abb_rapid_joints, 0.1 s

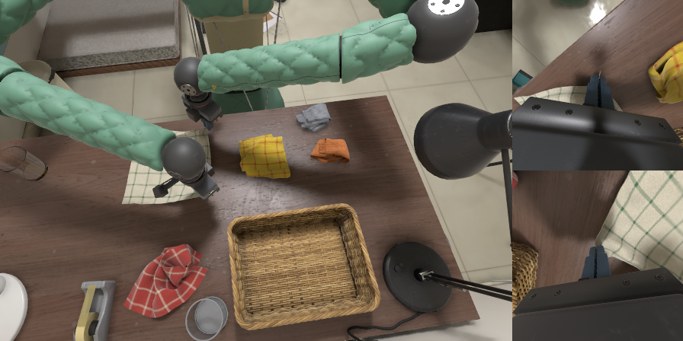R joints 89 38 -104 104 -95 76 116, 751 -117 56, 0 0 -100, -76 -65 0, 2. L joints 92 17 -109 120 82 -73 59, 532 -103 52, 0 0 -100, 71 71 0, 3. Torso joints 591. Base. Camera 997 16 740, -40 2 -92, 9 100 -1
T_ROB_R: MoveAbsJ [89.3,37.8,-104.2,104.4,-94.8,76.0,116.4], vmax, fine, tool0;
T_ROB_R: g_MoveTo 1.7;
T_ROB_L: MoveAbsJ [92.0,17.4,-109.2,120.0,81.5,-72.9,58.7], vmax, fine, tool0;
T_ROB_L: g_MoveTo 2.5;
Set_torso [590.9];
Set_base [0.0,0.0,0.0];

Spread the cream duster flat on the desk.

T_ROB_R: MoveAbsJ [88.8,37.1,-103.6,103.1,-94.7,76.2,124.4], vmax, fine, tool0;
T_ROB_R: g_MoveTo 0.0;
T_ROB_L: MoveAbsJ [92.1,17.5,-109.1,120.1,81.7,-73.0,58.7], vmax, fine, tool0;
T_ROB_L: g_MoveTo 0.0;
